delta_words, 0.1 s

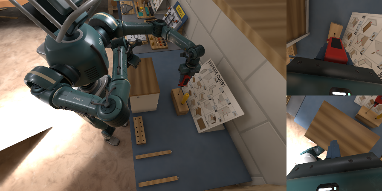R -43 557 551, 26 91 34, 81 -1 -59, 0. L 268 652 530, -1 100 -3, 98 1 19, 42. Base. Camera 1712, 1 85 53, 100 -1 0

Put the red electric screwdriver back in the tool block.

R right 0 open 1 L down 11 close 21 B500500500
